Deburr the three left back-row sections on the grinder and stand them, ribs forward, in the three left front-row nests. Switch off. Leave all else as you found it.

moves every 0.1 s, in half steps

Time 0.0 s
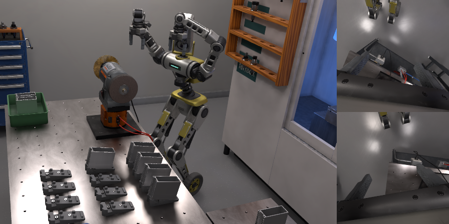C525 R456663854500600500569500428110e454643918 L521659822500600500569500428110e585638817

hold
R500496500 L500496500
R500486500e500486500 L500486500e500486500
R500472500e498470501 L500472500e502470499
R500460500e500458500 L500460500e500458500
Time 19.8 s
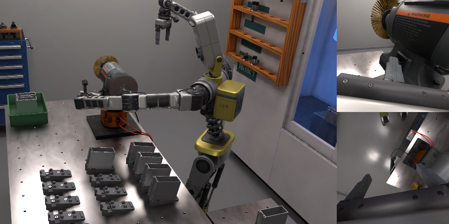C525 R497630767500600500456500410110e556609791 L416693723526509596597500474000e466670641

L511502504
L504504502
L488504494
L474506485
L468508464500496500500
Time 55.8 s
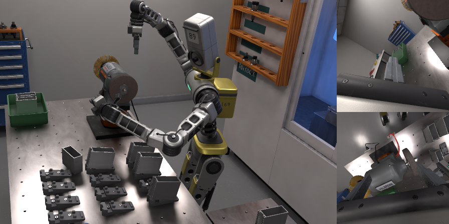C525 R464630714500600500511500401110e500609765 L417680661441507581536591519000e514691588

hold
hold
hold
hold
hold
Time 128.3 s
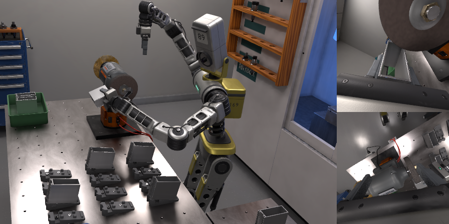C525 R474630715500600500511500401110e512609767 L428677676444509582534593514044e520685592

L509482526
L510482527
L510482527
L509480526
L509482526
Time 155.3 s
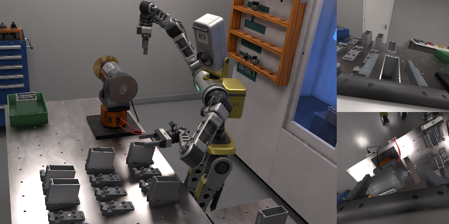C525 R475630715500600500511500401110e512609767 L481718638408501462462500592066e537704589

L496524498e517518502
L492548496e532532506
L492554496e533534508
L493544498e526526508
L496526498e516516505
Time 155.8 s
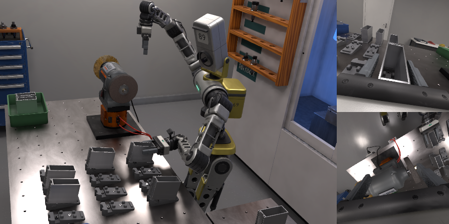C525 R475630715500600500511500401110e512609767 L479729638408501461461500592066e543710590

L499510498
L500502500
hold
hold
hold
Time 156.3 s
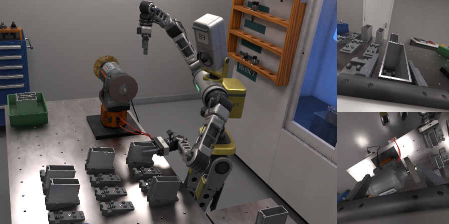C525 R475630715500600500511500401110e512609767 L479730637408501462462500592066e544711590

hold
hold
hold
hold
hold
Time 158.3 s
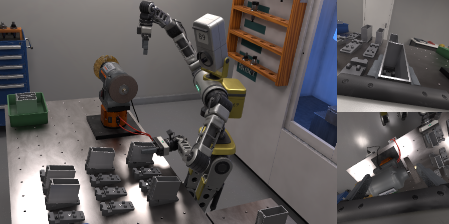C525 R475630715500600500511500401110e512609767 L479729637408501462462500592043e544711590

L500500500500500500490
L500500500500500500490
L500500500500500500490
L500492500
L501468502e512502496
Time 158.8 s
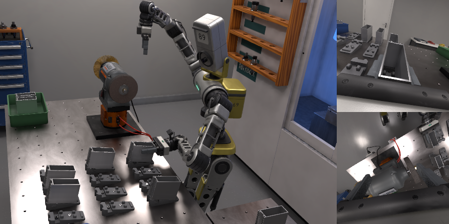C525 R475630715500600500511500401110e512609767 L479728637408501462462500592044e544711590

L491438502497502502500e508492491
L472418503486510505500
L450406503479516508500
L440404503474518509500
L439408506473520508500
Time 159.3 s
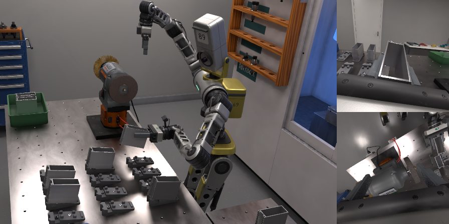C525 R475630715500600500511500401110e512609767 L468706638404491473472513595044e542703585

L442422509472522506500
L446438511472524506500
L452458513471526504500
L458472514471526502500
L461480514472526499500
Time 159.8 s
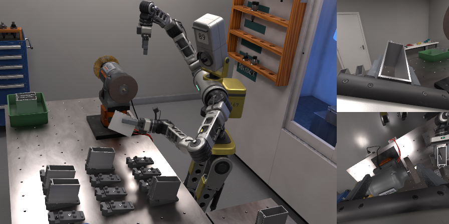C525 R475630715500600500511500401110e512609767 L455693642401484499493537593044e542691580

L461484514472526499500
L464486515472526499500
L464486515472526499500
L462486513472526499500
L462486513472526499500
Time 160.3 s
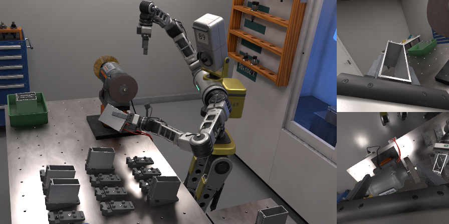C525 R475630715500600500511500401110e512609767 L445689646404488527514560579044e543683577

L464488515473526498500
L465488514473526498500
L466486515472526499500
L466486515473526500500
L467486520475528504500
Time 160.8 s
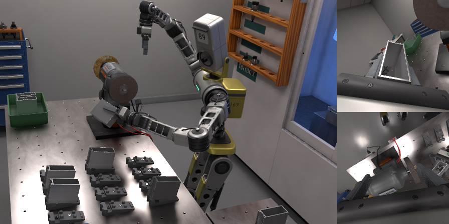C525 R475630715500600500511500401110e512609767 L435685650414499551532577555044e540678577

L471486524476530505500
L475488526478530507500
L479486528480530510500e469554528
L480490530481530512500e462554536
L482488533484530512500e459540538
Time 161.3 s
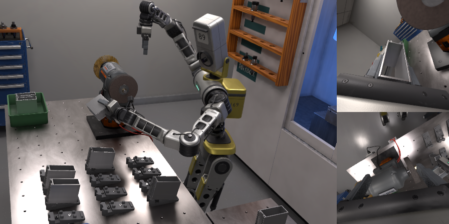C525 R475630715500600500511500401110e512609767 L429682658432505573537588529044e531687584

L485484536484530512500e454524539
L493486540486526511500e458508534
L504484545490516507500
L510484540495508504500
L510492523
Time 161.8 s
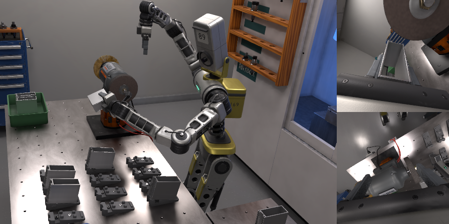C525 R475630715500600500511500401110e512609767 L428679668445508583535593515044e523689591

hold
hold
hold
L500498500
hold
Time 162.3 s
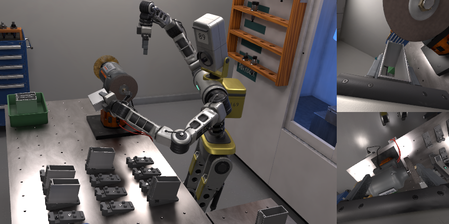C525 R475630715500600500511500401110e512609767 L429678669445508583535593514044e522689591

hold
hold
hold
hold
hold
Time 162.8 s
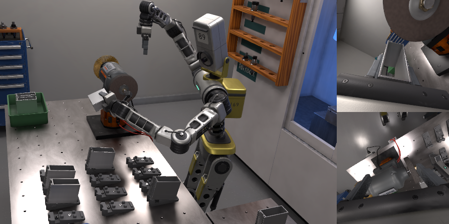C525 R475630715500600500511500401110e512609767 L429678669445508583535593514044e522689591

hold
hold
hold
L503498500
L509494508501502502500
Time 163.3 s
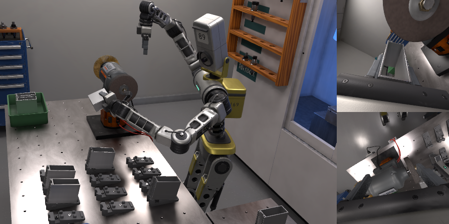C525 R475630715500600500511500401110e512609767 L429678669445508583535593514044e522689591

L515490514
L518486514503502500500
L516486508
L513486508501502502500
L511486512
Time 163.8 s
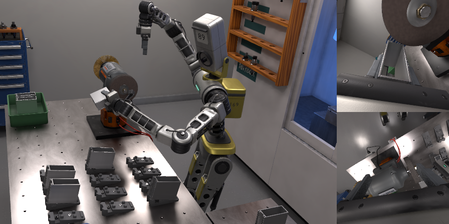C525 R474630715500600500511500401110e512609767 L431677670444508582534593514044e524687589

L508486514
L508488514
L510486513
L510488513
L508486517
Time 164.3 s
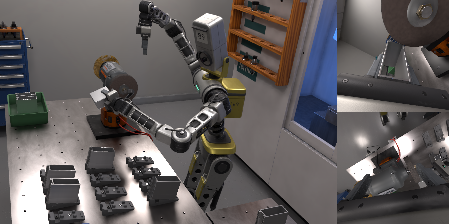C525 R474630715500600500511500401110e512609767 L431677671444508582534593514044e523687590

L507488520
L509488518
L509486518
L508486521
L508484521
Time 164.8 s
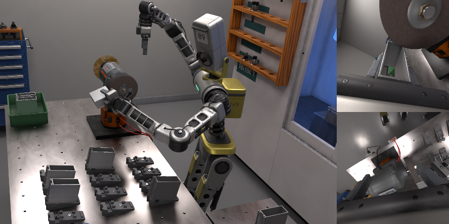C525 R474630715500600500511500401110e512609767 L430677674444508582534593514044e521687591

L510482523
L510484523
L511484524
L511484524
L511480524
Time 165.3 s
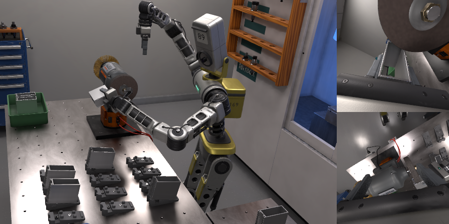C525 R474630715500600500511500401110e512609767 L428677677444509582534593514044e519686593

L510480527
L510480527
L510480527
L511480524
L509480526
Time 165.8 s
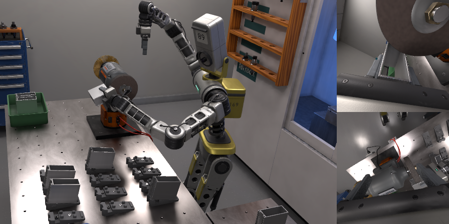C525 R474630715500600500511500401110e512609767 L427677680444508582534593514044e517686595

L510482527504504499500
L510484527
L511484524
L511482524
L509482526
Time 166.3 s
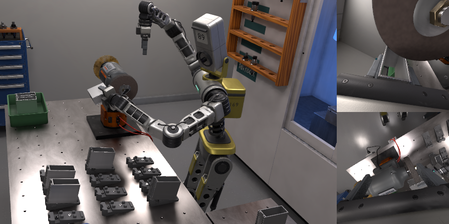C525 R474630715500600500511500401110e512609767 L425677684444508582534593514044e515686597

L509482526
L508480524
L508480524
L508482524
L508482524502500499500
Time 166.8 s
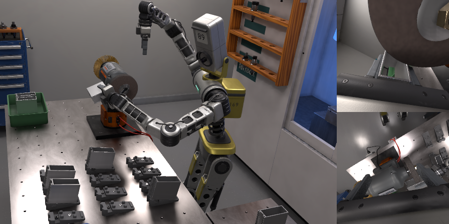C525 R474630715500600500511500401110e512609767 L424677688444507583534593514044e512686600

L508484524
L508484524
L507484522
L507482522502500499500
L507484522
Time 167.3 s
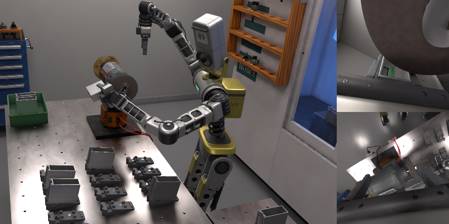C525 R474630715500600500511500401110e512609767 L422677691444507583533593515044e510685603

L508486521
L509484516500498497500
L511484512
hold
L513486510
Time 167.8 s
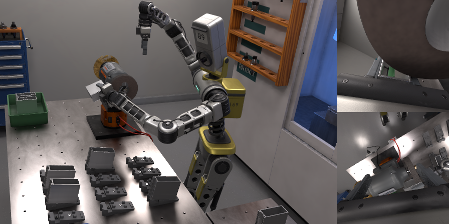C525 R474630715500600500511500401110e512609767 L421677692444507582534593515044e509684604

hold
L511484514
L507486520
L507486520
L508486517
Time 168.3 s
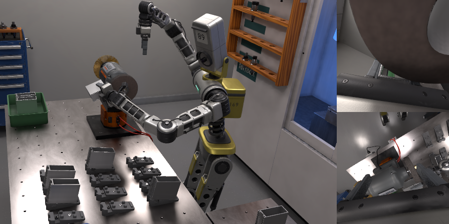C525 R474630715500600500511500401110e512609767 L421677694444507582534593515044e509685605

L510486513
L513490510
L513492510
L513490510
L514492509
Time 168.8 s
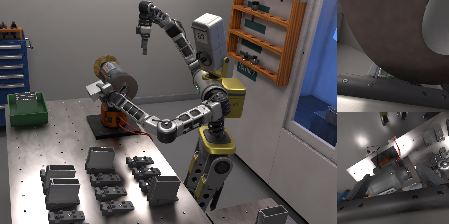C525 R474630715500600500511500401110e512609767 L421678695444507582534593515044e509685605

L514494509
L516494511
L516494511
L516496511
L516494511
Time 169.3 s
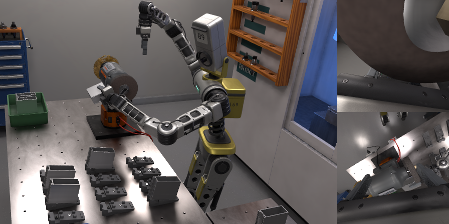C525 R474630715500600500511500401110e512609767 L422681695444507582534593515044e509687605

L516494511
L516494511
L516494511
L516496511
L516494511
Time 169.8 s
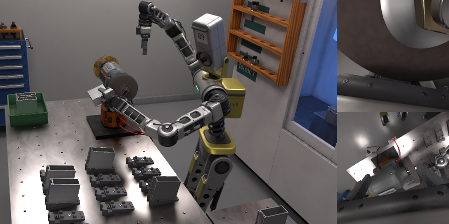C525 R474630715500600500511500401110e512609767 L423685696444507583535592516044e510689605

L516494511
L516494511
L516494511
L516494511
L516494511
